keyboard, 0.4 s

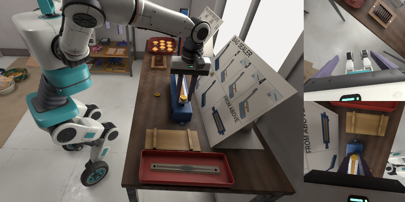R 132 406 487, 0 100 0, -100 0 9, 33. L -223 294 977, 0 100 0, 67 0 -74, 128. Base. Camera 504, 1 66 75, 100 -1 0

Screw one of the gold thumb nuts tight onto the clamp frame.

R> f1 q51
